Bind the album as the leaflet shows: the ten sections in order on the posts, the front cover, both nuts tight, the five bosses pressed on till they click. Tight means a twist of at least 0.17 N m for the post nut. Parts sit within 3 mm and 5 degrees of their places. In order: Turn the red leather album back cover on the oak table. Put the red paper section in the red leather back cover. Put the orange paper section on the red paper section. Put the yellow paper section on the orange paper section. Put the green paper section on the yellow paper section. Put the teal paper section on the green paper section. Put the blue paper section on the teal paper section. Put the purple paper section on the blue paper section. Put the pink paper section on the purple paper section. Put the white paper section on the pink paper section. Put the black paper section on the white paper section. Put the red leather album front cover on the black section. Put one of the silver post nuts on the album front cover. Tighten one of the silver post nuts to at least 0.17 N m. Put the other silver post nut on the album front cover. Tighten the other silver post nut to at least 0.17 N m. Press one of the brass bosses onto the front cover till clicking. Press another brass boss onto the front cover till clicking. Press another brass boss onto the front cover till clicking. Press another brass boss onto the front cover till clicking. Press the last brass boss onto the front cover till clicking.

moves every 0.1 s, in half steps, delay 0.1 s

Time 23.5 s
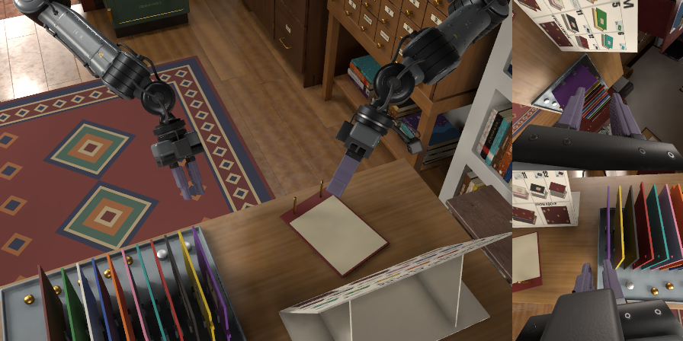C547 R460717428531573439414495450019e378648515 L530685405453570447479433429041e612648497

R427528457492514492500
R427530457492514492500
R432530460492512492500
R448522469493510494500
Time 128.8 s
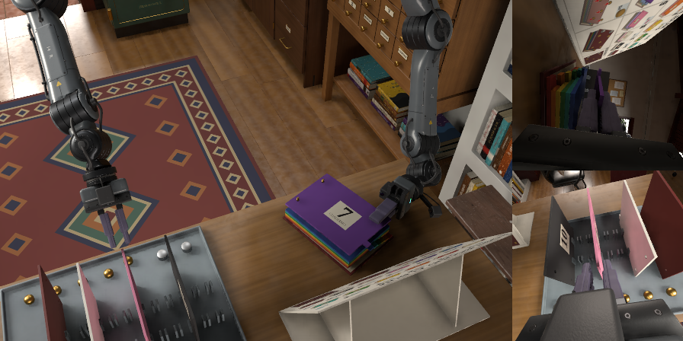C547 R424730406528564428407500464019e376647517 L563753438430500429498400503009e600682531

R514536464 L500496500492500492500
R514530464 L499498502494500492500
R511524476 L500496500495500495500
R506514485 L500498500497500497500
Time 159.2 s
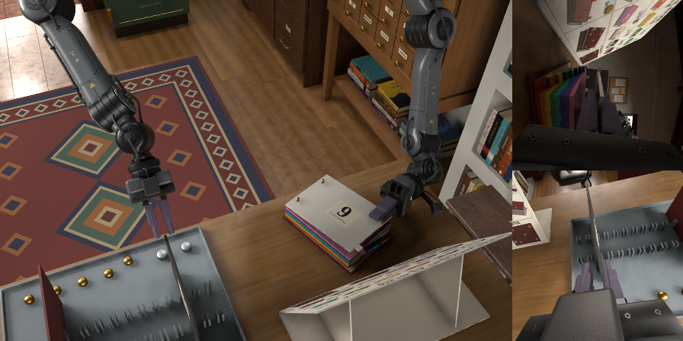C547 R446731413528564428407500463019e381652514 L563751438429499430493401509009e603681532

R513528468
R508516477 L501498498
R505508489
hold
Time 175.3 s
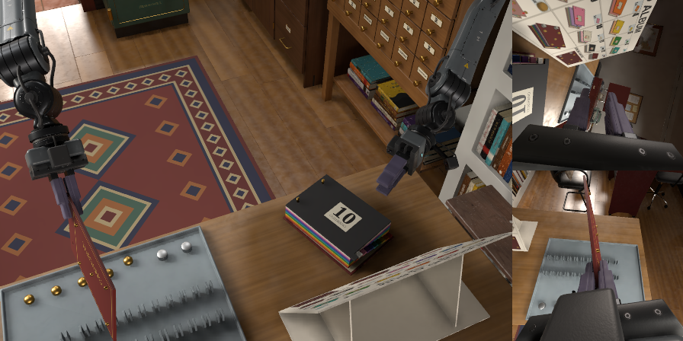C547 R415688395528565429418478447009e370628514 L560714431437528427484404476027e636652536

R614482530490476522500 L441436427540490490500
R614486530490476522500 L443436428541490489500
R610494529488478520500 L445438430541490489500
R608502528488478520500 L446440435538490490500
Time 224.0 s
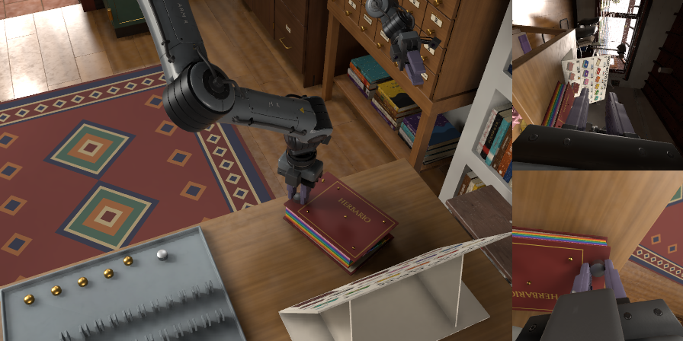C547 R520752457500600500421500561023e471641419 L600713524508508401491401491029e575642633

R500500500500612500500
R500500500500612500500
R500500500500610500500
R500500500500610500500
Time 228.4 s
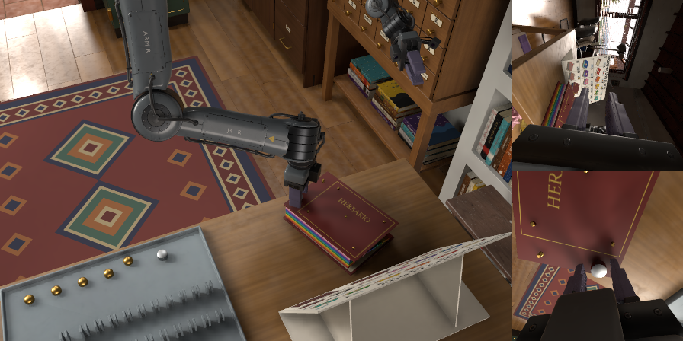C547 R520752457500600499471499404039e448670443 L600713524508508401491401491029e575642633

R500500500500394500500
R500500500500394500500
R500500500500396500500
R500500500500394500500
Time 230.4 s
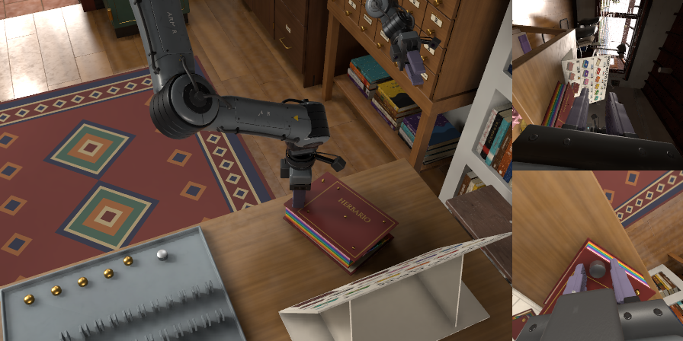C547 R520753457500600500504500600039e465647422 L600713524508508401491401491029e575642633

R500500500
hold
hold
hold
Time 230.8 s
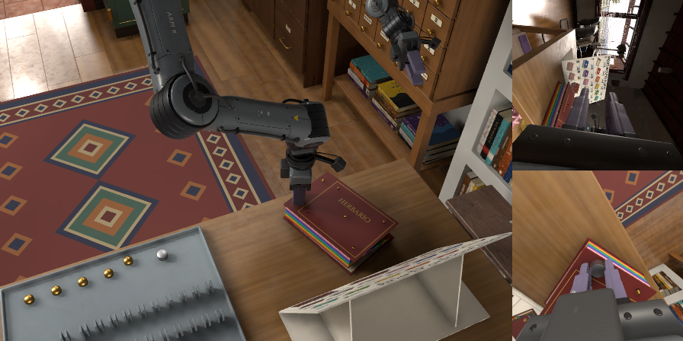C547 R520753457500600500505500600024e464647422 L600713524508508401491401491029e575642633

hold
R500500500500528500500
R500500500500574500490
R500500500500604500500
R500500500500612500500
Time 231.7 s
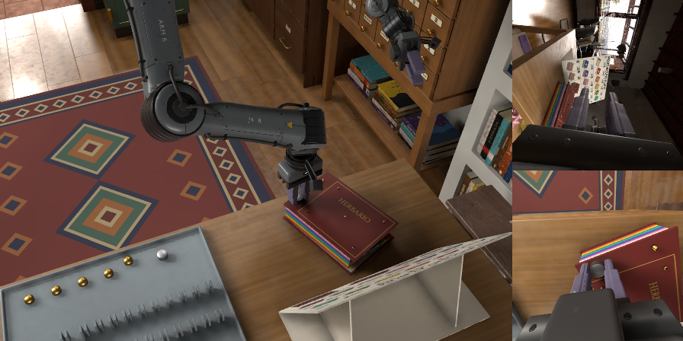C547 R520753457500600500595500530024e456656428 L600713524508508401491401491029e575642633

R502500501500612500500
R502500501500614500500
R502500501500614500500
R502500501500614500500
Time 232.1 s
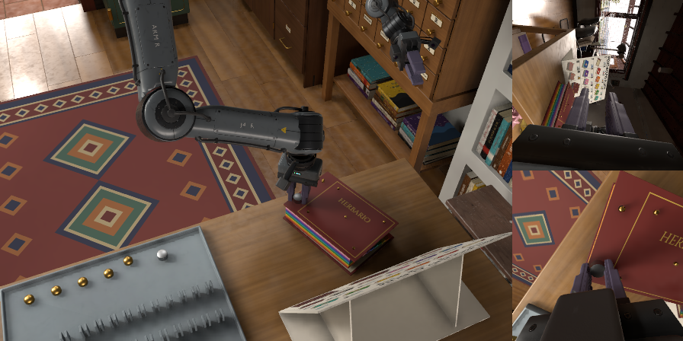C547 R520753457500600500591500458024e453660431 L600713524508508401491401491029e575642633

R502500501500612500500
R502500501500614500500e487520525
R502500501500614500500
R502500501500614500500
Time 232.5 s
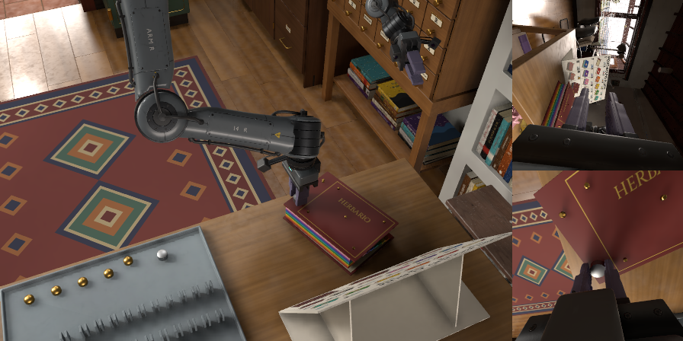C547 R520753457500600500518500402024e449667439 L600713524508508401491401491029e575642633

R500500500500584500500
R501500498500538500500
R501500498
hold
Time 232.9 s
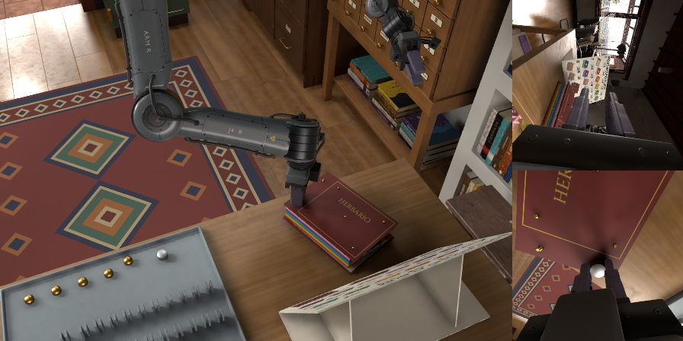C547 R520753457500600500471500404024e448669443 L600713524508508401491401491029e575642633

R501500498498502499514
hold
hold
R500500500
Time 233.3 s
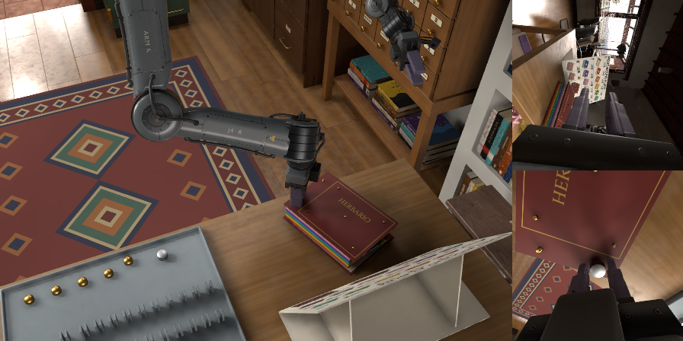C547 R520753457500600500470500405037e448669443 L600713524508508401491401491029e575642633

hold
hold
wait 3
R498494499
R496484499500498500500
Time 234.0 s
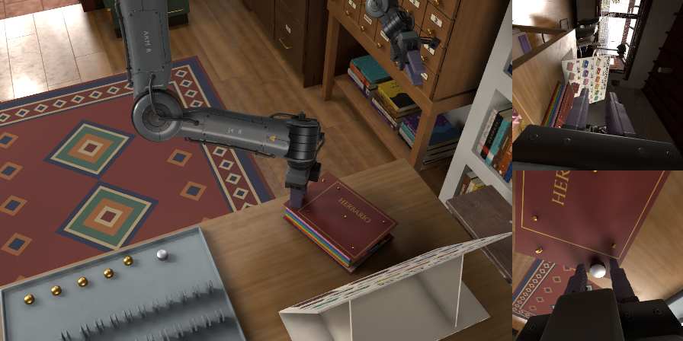C547 R520753457500600500470500405038e448669443 L600713524508508401491401491029e575642633

R481474493500488500500
R461468483500476500500e472474461
R433474473500460500500e453448431
R408484464502444501500e429436428
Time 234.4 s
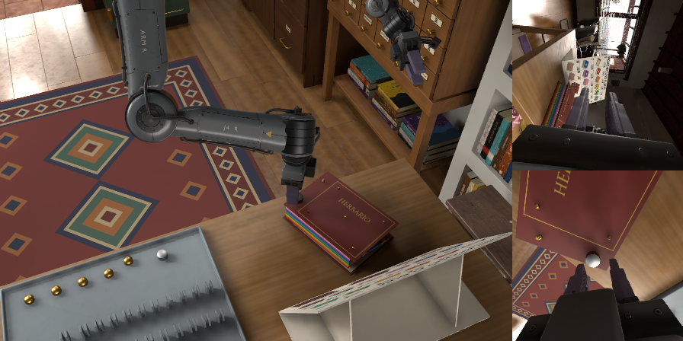C547 R514747455501600499482500402038e441663434 L600713524508508401491401491029e575642633

R391494459501436502500e407436445
R385500459502432501500
R385500459502430501500
R386500455500430500500
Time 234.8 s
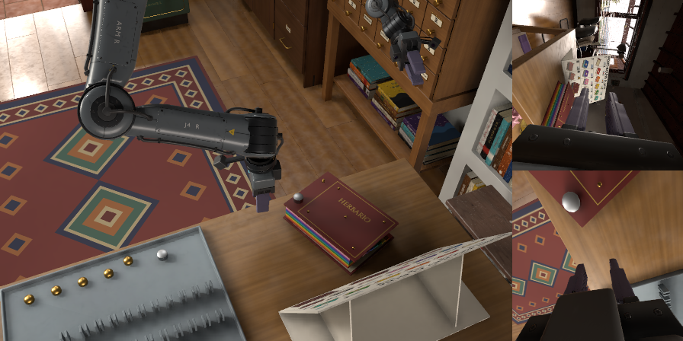C547 R490746446500600500531500405038e420648424 L600713524508508401491401491029e575642633

R388500456500430500500
R387500458500430500500
R387500458500432500500
R387500458500432500500
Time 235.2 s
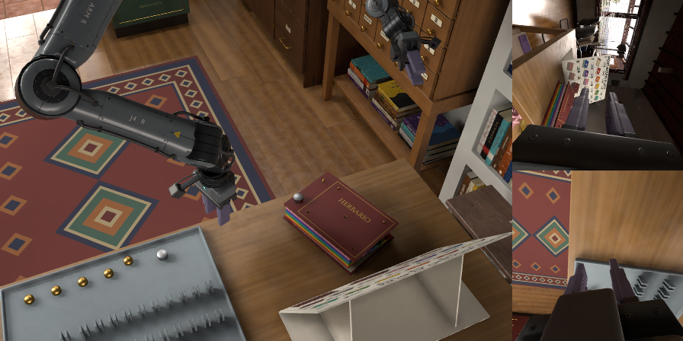C547 R468745438500600500571500429038e407634421 L600713524508508401491401491029e575642633

R399510461501438498500
R416524468501448498500
R434540475500458500500
R453552483500470500500
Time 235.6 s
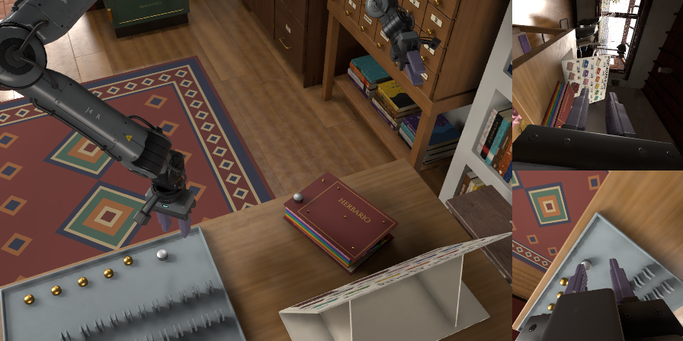C547 R446748429500600500595500468038e399619420 L600713524508508401491401491029e575642633

R468550489500480500500
R477536492500486500500
R487520494500492500500
hold
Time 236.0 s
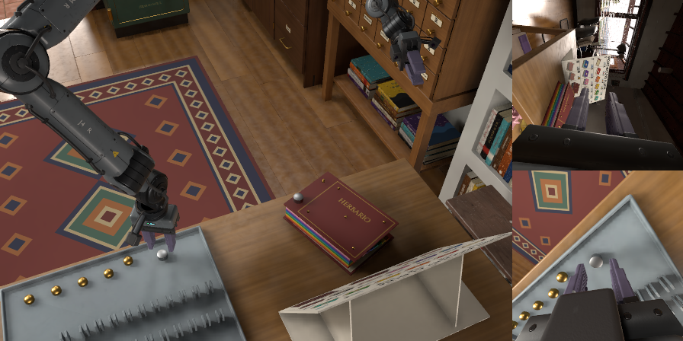C547 R438758426500600500599500485038e399623421 L600713524508508401491401491029e575642633

hold
R500500500
hold
R500504500
R501512498
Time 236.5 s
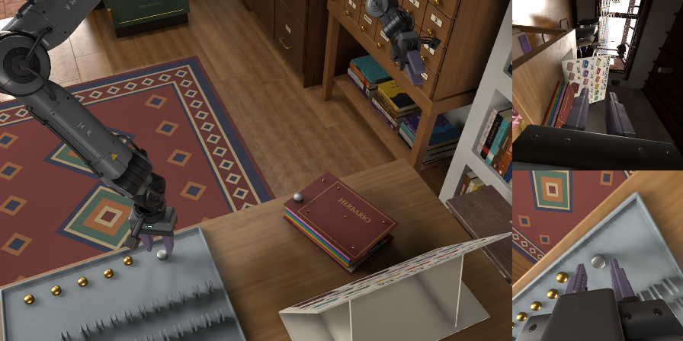C547 R437759426500600500599500486038e399624422 L600713524508508401491401491029e575642633

R501522498
R500530500
R499528502
R500520500
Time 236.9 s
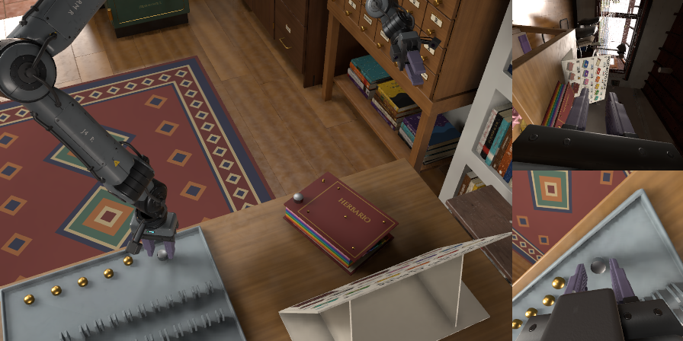C547 R437764426500600500599500486038e400628423 L600713524508508401491401491029e575642633

R500512500
hold
hold
hold
R501500498500500500462
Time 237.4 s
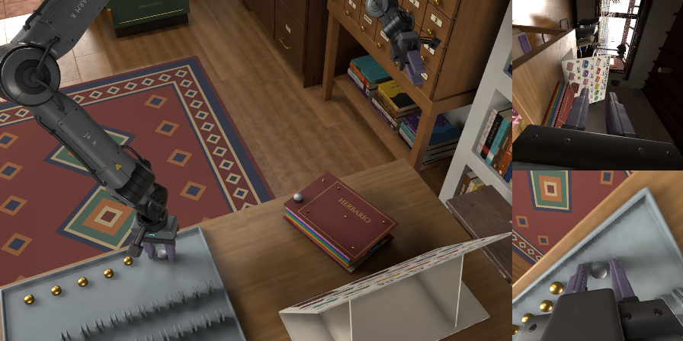C547 R437767426500600500599500486038e400630423 L600713524508508401491401491029e575642633

hold
hold
hold
hold
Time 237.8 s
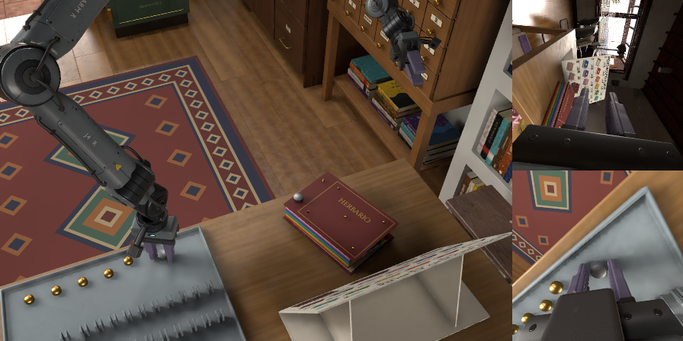C547 R437766426500600500599500486024e400630423 L600713524508508401491401491029e575642633

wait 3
R499498502
R499488502
R504474501500496500500
R512454503499488502500
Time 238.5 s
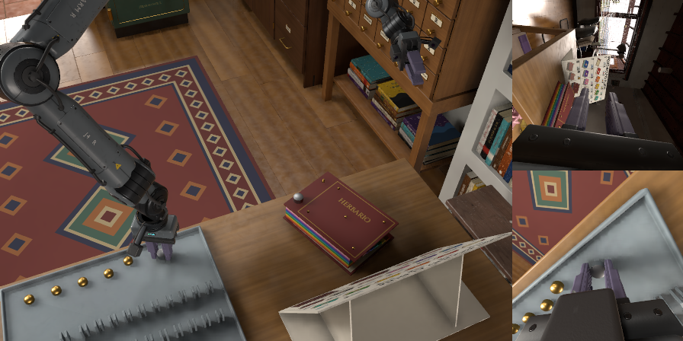C547 R437765426500600500599500486023e400629423 L600713524508508401491401491029e575642633

R521438508500482500500
R530430512500474500500
R538434519500464500500
R553452525500452500500
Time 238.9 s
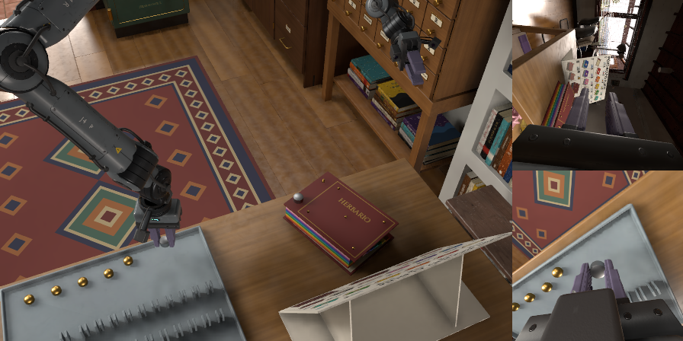C547 R442753428500600500600500500023e399621421 L600713524508508401491401491029e575642633

R566470531502442501500
R577486536502432501500
R585496538500426500500
R586502541500424500500
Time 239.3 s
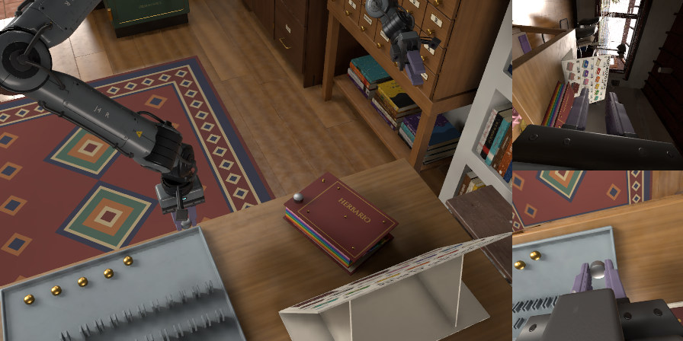C547 R458745435500600500587500549023e404627420 L600713524508508401491401491029e575642633

R586502541500422500500
R585500538500422500500
R585500538500424500500
R584500540500424500500
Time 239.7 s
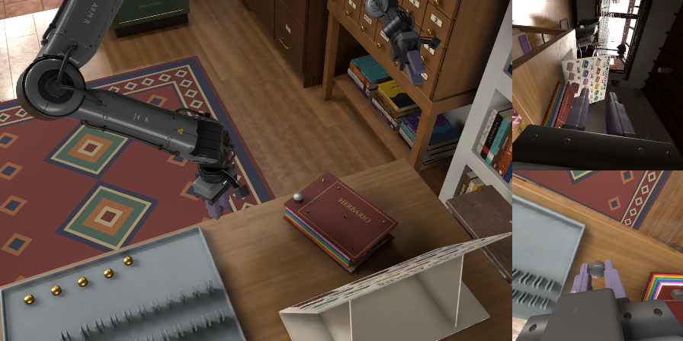C547 R474745443500600500552500586023e413637420 L600713524508508401491401491029e575642633

R584498540499422502500
R585498538500424500500
R586498541500424500500
R584496540500424500500
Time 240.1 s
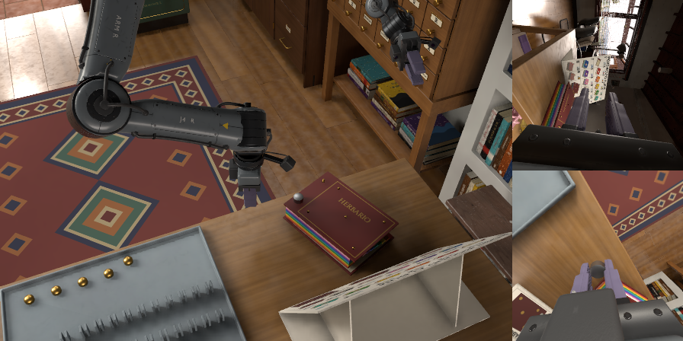C547 R495745453500600500488500599023e435650422 L600713524508508401491401491029e575642633

R586496541500424500500
R585496538500422500500
R584496540500422500500
R582496540500426500500
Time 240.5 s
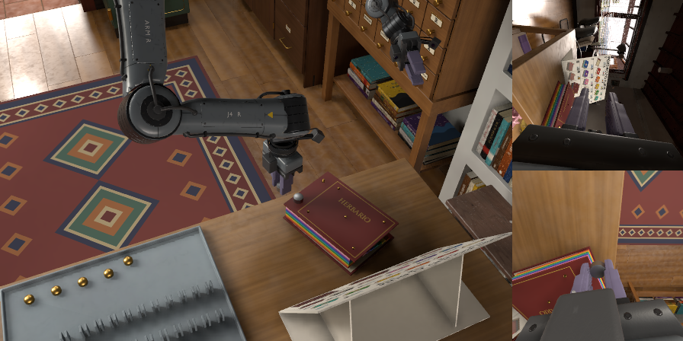C547 R512744460500600500440500580023e451653424 L600713524508508401491401491029e575642633

R581494537500428500500
R573490535500432500500e593480516
R564486530500442500500e593460508
R548488522500456500500e574460504
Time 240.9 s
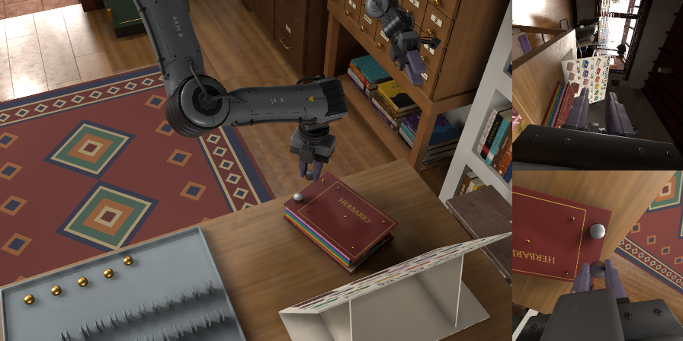C547 R529743469500600500407500537023e472652428 L600713524508508401491401491029e575642633

R532492513502472501500e544476506
R513496506502488501500
R503498503500496500500
hold
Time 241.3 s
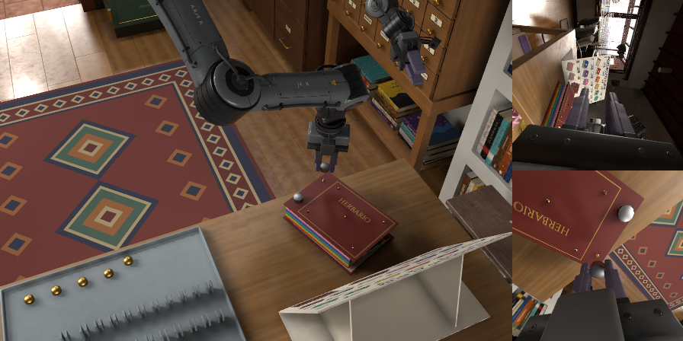C547 R537741472500600500401500514023e483646429 L600713524508508401491401491029e575642633

hold
R501502498
R499514498
R499526498
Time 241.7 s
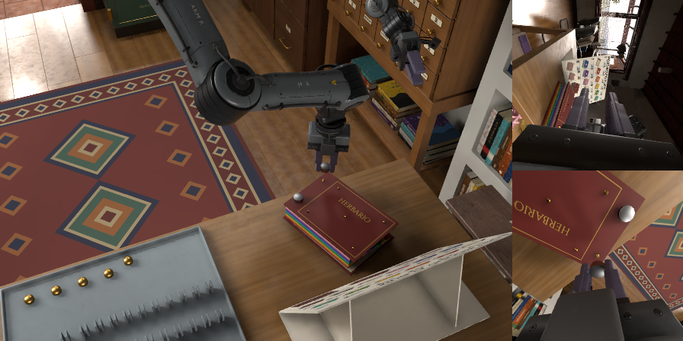C547 R537742472500600500401500513023e483646430 L600713524508508401491401491029e575642633

R500530500
R500528500
R499522502
R500516500
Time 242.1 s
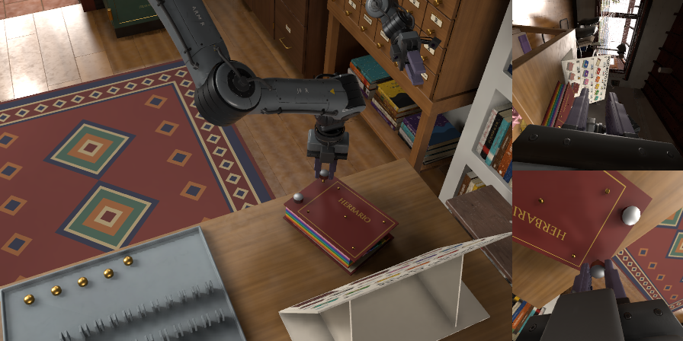C547 R537748472500600500401500514023e483648431 L600713524508508401491401491029e575642633

R500512500
R500508500
R500506500
R500506500
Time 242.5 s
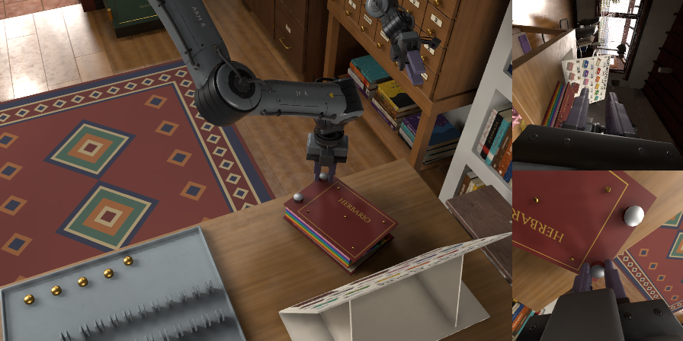C547 R537751472500600500401500514023e483649432 L600713524508508401491401491029e575642633

R500508500
R500508500
hold
R501502498
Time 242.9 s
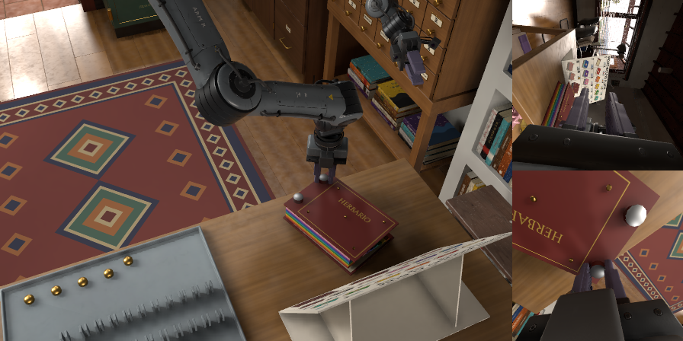C547 R537752472500600500401500514023e483650433 L600713524508508401491401491029e575642633

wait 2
R500502500500548500500
R500504500500594500500
R500504500500610500500
R500504500500612500500
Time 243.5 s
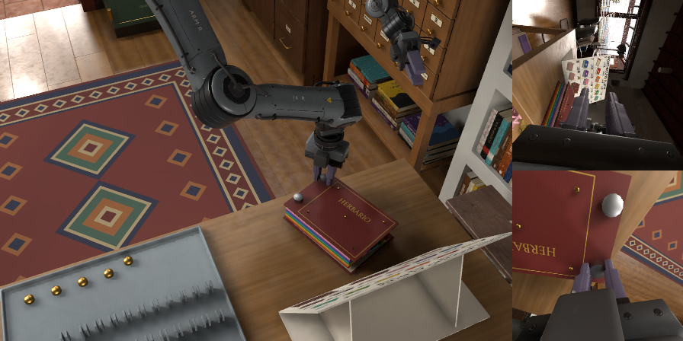C547 R537752472500600500417500555023e481653434 L600713524508508401491401491029e575642633

R499504502500614500500
R499504502500614500500e471536523
R499504502500612500500
R499504502500614500500
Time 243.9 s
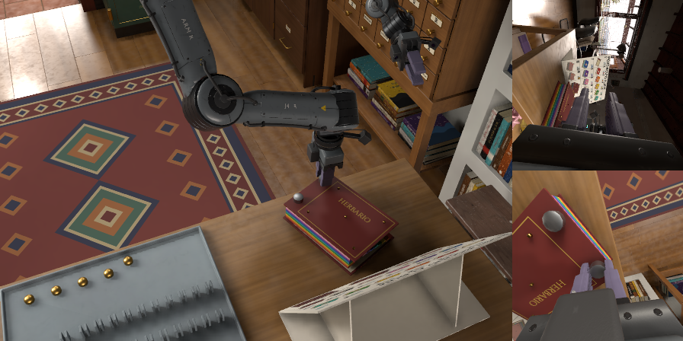C547 R537752472500600500486500599023e475659438 L600713524508508401491401491029e575642633

R501504502500614500500
R501504502500614500500
R501504502500614500500
R501504502498612499500e476532541
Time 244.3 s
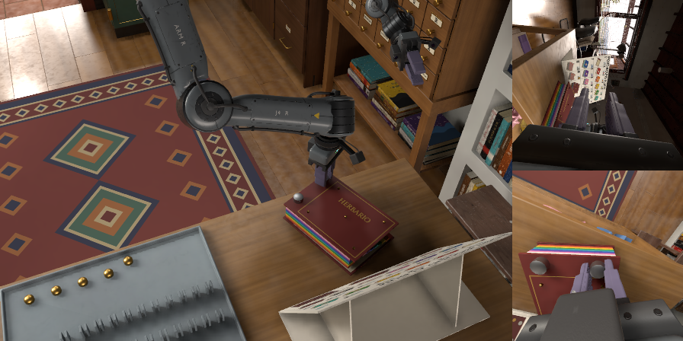C547 R537752472500600500574500568023e469667445 L600713524508508401491401491029e575642633

R501504502498612499500
R503504503500614500500
R503504503500614500500
R503504503500614500500
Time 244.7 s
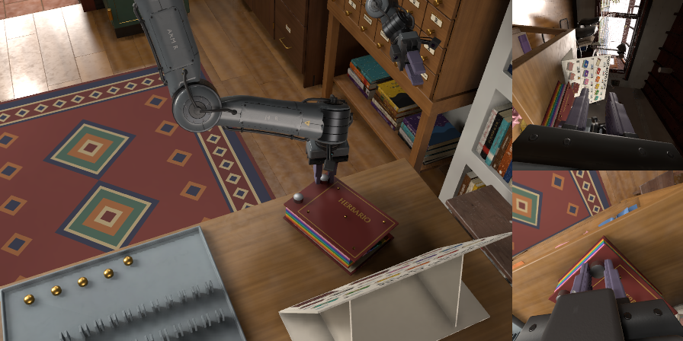C547 R537752472500600500600500500023e465672452 L600713524508508401491401491029e575642633

R504504501501612498500
R504504501501614498500e473526559
R504504501501614498500
R504504501501614498500
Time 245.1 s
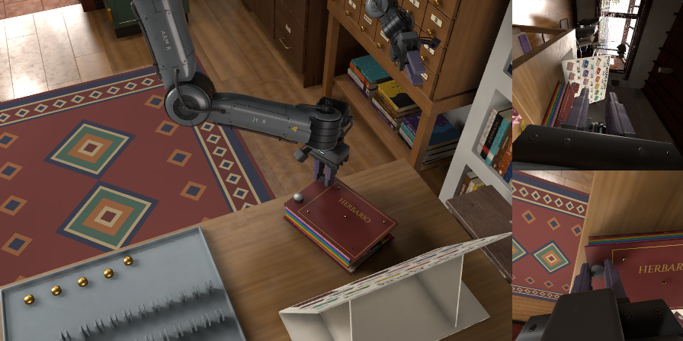C547 R537752472500600500566500425023e461677464 L600713524508508401491401491029e575642633

R502504501501614498500
R502504501500614500500
R500504500500612500500
R500504500500612500500
